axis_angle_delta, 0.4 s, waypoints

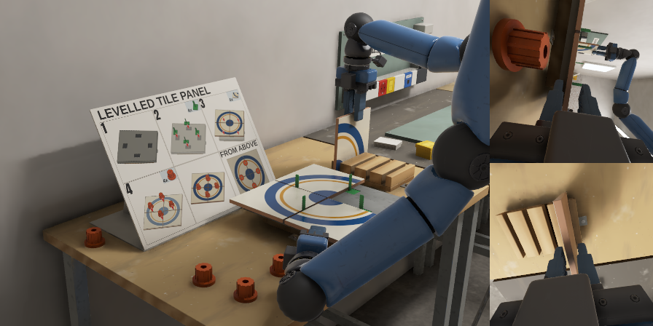R 617 -233 156, 0 0 -100, 100 0 0, 20. L 378 248 58, 50 -86 -8, 0 -9 100, 26. Base. Camera -206 1079 579, 64 -69 -34, -74 -68 0

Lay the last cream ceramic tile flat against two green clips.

right position: -0.1 0.1 -0.2; rotation: -0.15 -0.76 0.63 0.1
left position: 0.0 0.0 0.0; gripper: 2.6
base: 0.0 0.0 0.0
